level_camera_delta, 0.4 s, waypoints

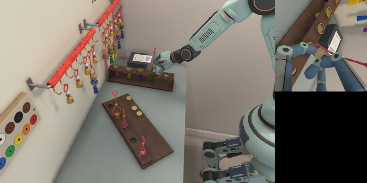R 94 645 888, -59 65 48, 10 -53 84, 27, tips 0 -19 136, -18 -11 95, -21 14 148. Base. Camera 1564, 0 69 72, 100 0 0

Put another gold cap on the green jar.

R500502500500500500485t500502499i500500500m504495498
